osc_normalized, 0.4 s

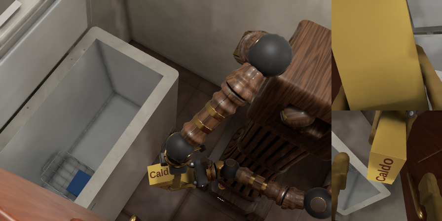R 463 -273 1180, 4 -5 -100, 76 65 0, 99. L 468 -277 1026, 64 -77 3, -77 -64 0, 63. Camera 665 -163 2186, -32 -21 -93, -53 85 -1

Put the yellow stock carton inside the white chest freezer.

[-0.001, 0.001, -0.062, 0.000, 0.005, 0.000, -0.87, 0.000, 0.000, 0.000, 0.000, 0.000, 0.000, -0.17]
